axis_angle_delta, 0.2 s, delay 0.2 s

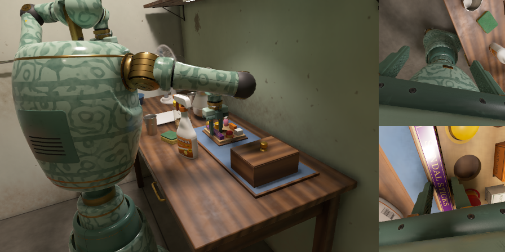R 429 -372 49, -1 1 -100, 62 -78 -1, 33. L 340 78 389, 0 0 -100, 0 -100 0, 110. Base. Camera -656 -639 560, 86 32 -39, 31 -95 -9

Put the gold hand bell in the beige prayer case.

right position: 1.6 0.8 3.4; rotation: -0.01 0.02 -1.00 1.4
left position: 0.0 0.0 0.0
